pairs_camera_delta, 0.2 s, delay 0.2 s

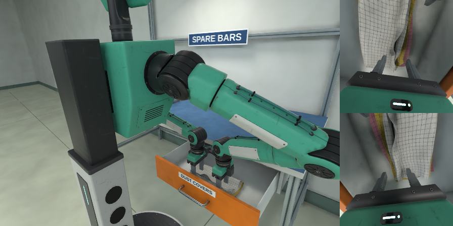R 245 333 863, 8 92 38, 69 -33 65, 56. L 144 300 957, 7 92 38, -68 32 -66, 56. Base. Camera 1332, -5 -93 -36

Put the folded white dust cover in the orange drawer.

R: position x=+15 y=-20 z=+11 | L: position x=+16 y=-20 z=+11 rotation rx=+0.1 ry=+0.0 rz=-0.1 | base forward=+0 left=+0 turn_left=+0.0
